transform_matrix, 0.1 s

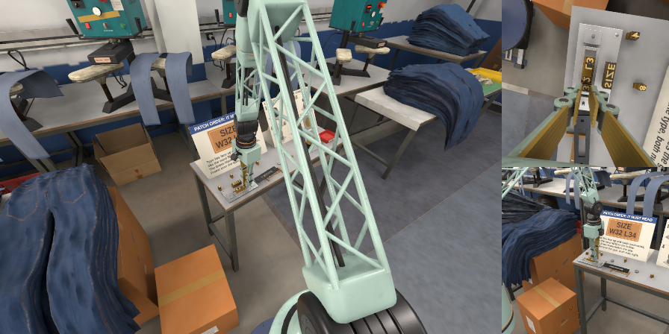R 711 -156 880, 0 0 -100, 99 15 0, 15. Camera 53 171 1660, 65 -34 -68, -47 -88 0
matrix: -0.153 0.988 -0.004 0.711 0.988 0.153 -0.002 -0.156 -0.001 -0.005 -1.000 0.880; gripper: 0.015

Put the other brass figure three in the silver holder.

matrix: -0.153 0.988 -0.005 0.711 0.988 0.153 -0.003 -0.154 -0.002 -0.005 -1.000 0.878; gripper: 0.000
